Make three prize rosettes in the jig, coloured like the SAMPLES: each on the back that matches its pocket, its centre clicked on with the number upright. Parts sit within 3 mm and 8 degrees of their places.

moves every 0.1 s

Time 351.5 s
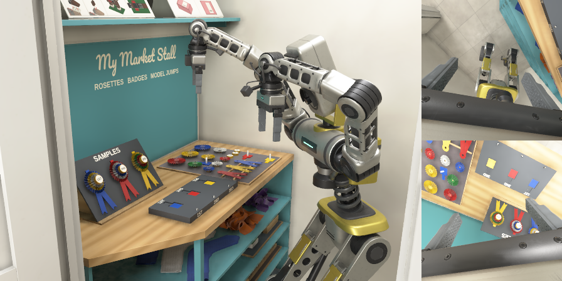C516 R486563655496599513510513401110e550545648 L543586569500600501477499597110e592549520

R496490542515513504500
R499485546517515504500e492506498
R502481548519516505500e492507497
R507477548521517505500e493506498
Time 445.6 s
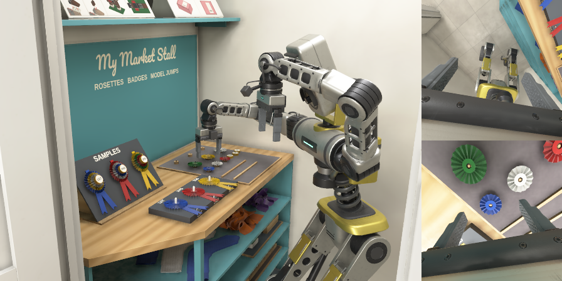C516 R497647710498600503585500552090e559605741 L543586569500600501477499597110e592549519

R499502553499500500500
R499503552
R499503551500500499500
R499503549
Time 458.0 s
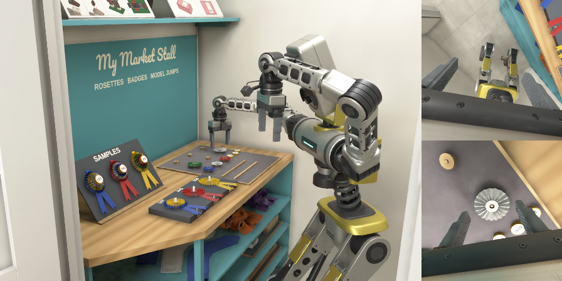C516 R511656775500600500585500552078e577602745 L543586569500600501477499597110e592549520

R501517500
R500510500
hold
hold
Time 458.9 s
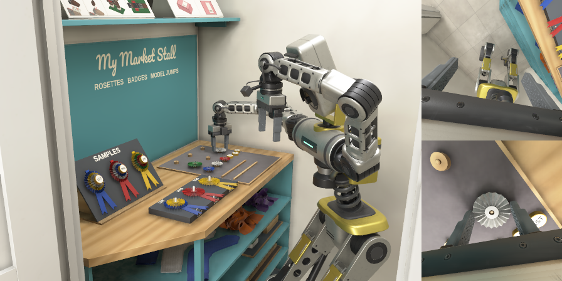C516 R511661775500600500585500552061e577602745 L543586569500600501477499597110e592549520

hold
hold
hold
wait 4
R500495500
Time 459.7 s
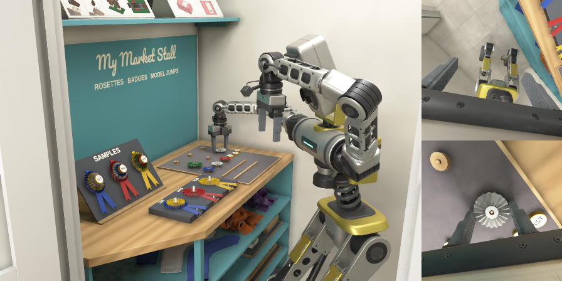C516 R511660775500600500585500552059e577602745 L543586569500600501477499597110e592549520

R500487500
R499478494
R497471485
R495473472
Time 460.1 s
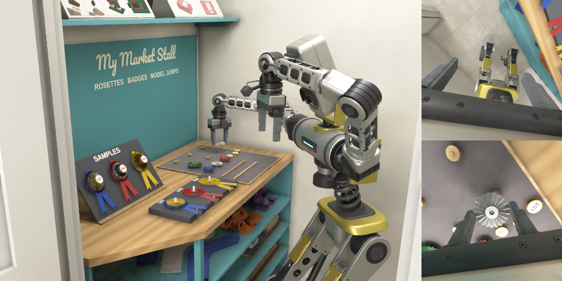C516 R510650770500600500585500552059e578602746 L543586569500600501477499597110e592549520

R492483459e503503501
R490493452
R489498449
R490500448
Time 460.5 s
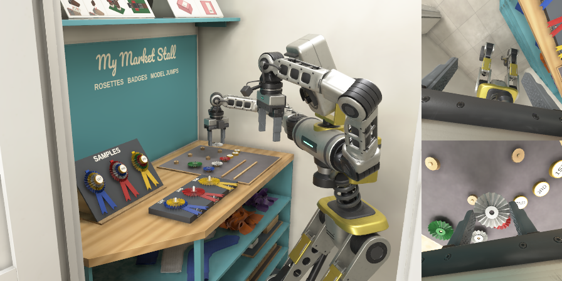C516 R506647749500600501585500552059e578603746 L543586569500600501477499597110e592549519

R490500448
R490500448
R490500448
R490499448
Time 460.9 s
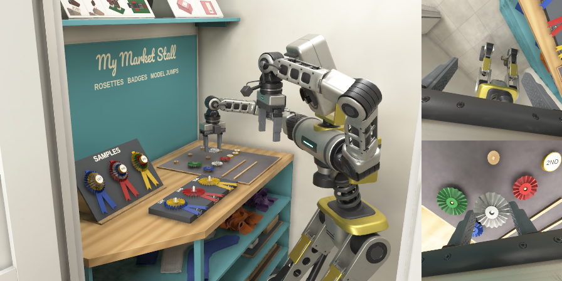C516 R501647726500600501585499552059e571603745 L543586569500600501477499597110e592549519

R490500449
R490500449
R490500449
R490499449
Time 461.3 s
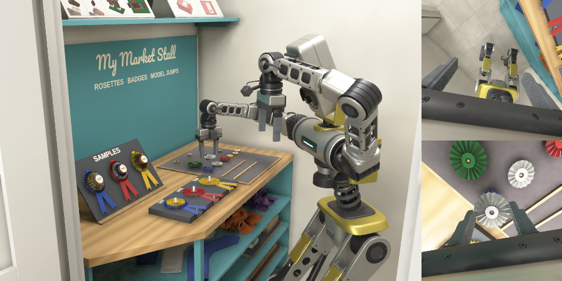C516 R497647703500600501585499552059e558606741 L543586569500600501477499597110e592549519

R490499448
R490500448e465503481
R490500449e465501477
R489499449e465501474
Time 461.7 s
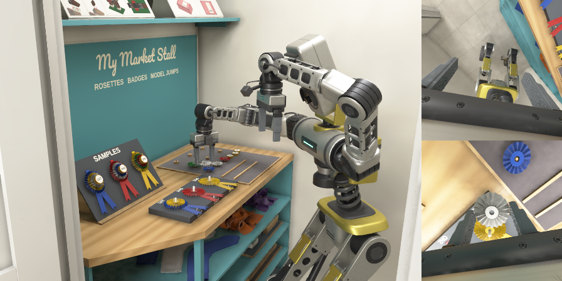C516 R492646680500600500585499552059e542607732 L543586569500600501477499597110e592549520

R490500448
R490500448
R490500449
R490500450
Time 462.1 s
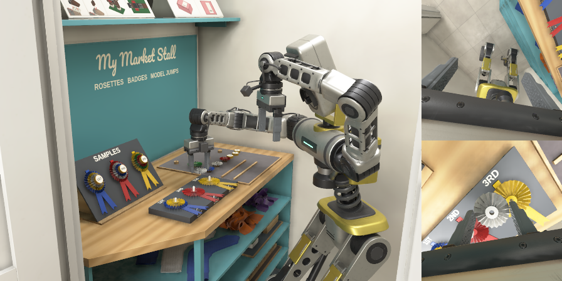C516 R487646657501600500585499552059e527608717 L543586569500600501477499597110e592549520

R490500450
R491501455
R493503462
R495506472
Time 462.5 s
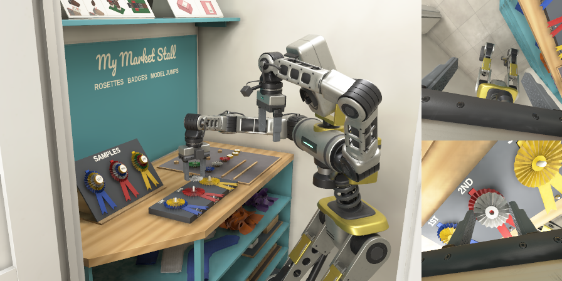C516 R484647638501600500585499552059e518608701 L543586569500600501477499597110e592549520

R497509484
R498508493
hold
R500501500
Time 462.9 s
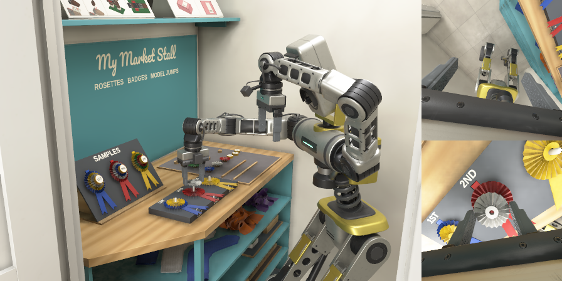C516 R483650635500600500585500552059e516609697 L543586569500600501477499597110e592549520

hold
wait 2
R500503500
R500507500
R500510500
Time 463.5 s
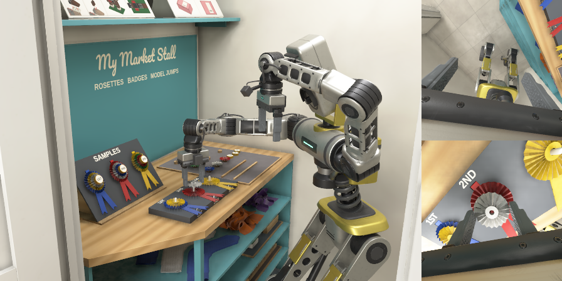C516 R483651635500600500585500552059e516610697 L543586569500600501477499597110e592549520

R500510500
R500512500
R500513500
R500509500
